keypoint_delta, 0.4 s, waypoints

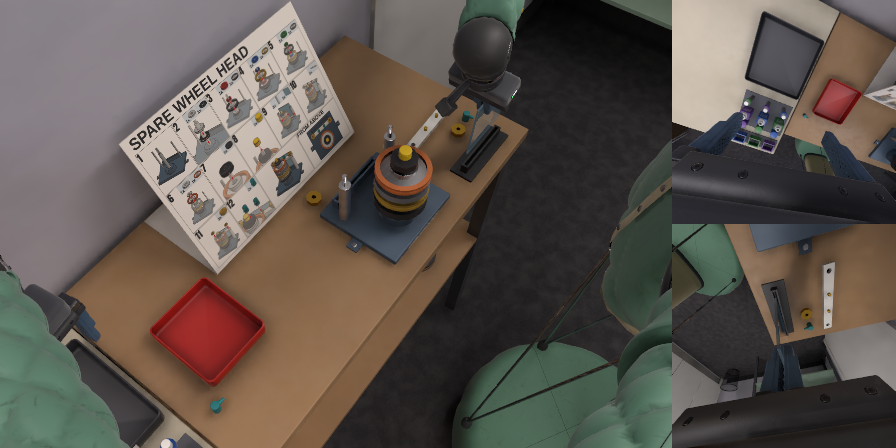R 260 871 804, 23 93 30, -79 0 61, 3. L -331 718 251, 0 100 0, 47 0 88, 110. Camera 1903, -1 84 54, 100 1 0

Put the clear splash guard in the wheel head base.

R460382487496500502503500497 L500500500500499499500499499
